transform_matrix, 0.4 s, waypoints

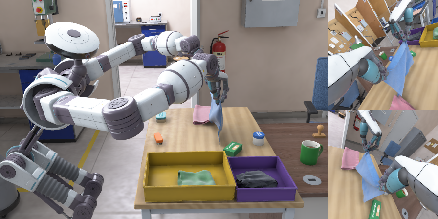R 836 -80 247, 11 13 -99, 64 75 17, 0, tips 21 44 155, 31 61 154, 6 61 154. L 829 137 244, 14 -11 -98, -77 61 -18, 0, tips 20 -49 153, 33 -56 153, 6 -66 154. Base. Camera 621 -1490 757, -3 93 -37, 100 2 -3
right matrix: -0.763 0.637 0.112 0.836 0.646 0.752 0.129 -0.080 -0.003 0.171 -0.985 0.247; gripper: 0.000; thumb: 0.021 0.044 0.155; index: 0.031 0.061 0.154; middle: 0.006 0.061 0.154
left matrix: -0.624 -0.769 0.139 0.829 -0.781 0.614 -0.110 0.137 -0.001 -0.178 -0.984 0.244; gripper: 0.000; thumb: 0.020 -0.049 0.153; index: 0.033 -0.056 0.153; middle: 0.006 -0.066 0.154
base: 0.000 0.000 0.000

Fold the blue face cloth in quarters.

right matrix: -0.780 0.617 0.109 0.839 0.626 0.768 0.132 -0.080 -0.003 0.171 -0.985 0.251; thumb: 0.025 0.080 0.141; index: 0.028 0.042 0.146; middle: 0.007 0.052 0.150
left matrix: -0.617 -0.774 0.140 0.826 -0.787 0.608 -0.109 0.138 -0.001 -0.178 -0.984 0.246; thumb: 0.025 -0.079 0.141; index: 0.028 -0.044 0.147; middle: 0.007 -0.058 0.150
